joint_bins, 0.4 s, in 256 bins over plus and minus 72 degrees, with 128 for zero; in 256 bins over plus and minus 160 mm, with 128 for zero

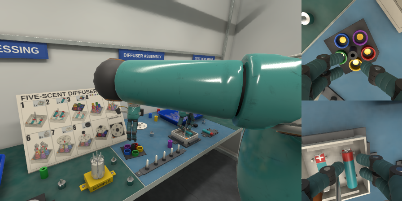R joints 91 41 -92 90 -95 80 -16, 474 -134 55, 2 -21 -98, -9 -97 21, 19, tips 0 -20 145, 12 14 146, -12 19 147. L joints 86 47 -82 78 -88 80 2, 528 185 81, -4 3 -100, 70 -71 -5, 24, tips 0 21 145, 12 -20 147, -12 -20 147. Torso joints 484. Base. Camera 17 524 436, 73 -62 -28, -63 -77 5

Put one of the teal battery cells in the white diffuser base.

124 136 132 132 135 120 171 24 128 131 128 128 126 128 128 124 128 128 128 128 128 128 128 128 48 128 128 128 128 128 128 128 128 128 128 128 128 128
